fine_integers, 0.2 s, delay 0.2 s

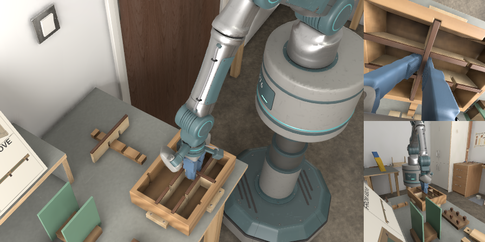R 468 276 50, 1 0 -100, 68 73 1, 8. Base. Camera 622 953 1151, -11 -62 -78, -98 18 0
46813,27640,4961,11495,29137,101,778,0,0,0

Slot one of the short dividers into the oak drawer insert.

46782,27644,4724,11502,29123,96,1788,5,-7,-1
